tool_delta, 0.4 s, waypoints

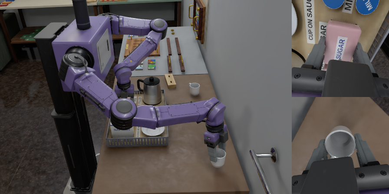R 250 849 833, 14 98 -13, -68 0 -73, 57. L -146 871 1225, 0 100 1, -100 0 2, 57. Base. Camera 937, -3 56 83, 100 5 0

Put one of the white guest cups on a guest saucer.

R440488469508499462494 L499500494500500500511 B500500500
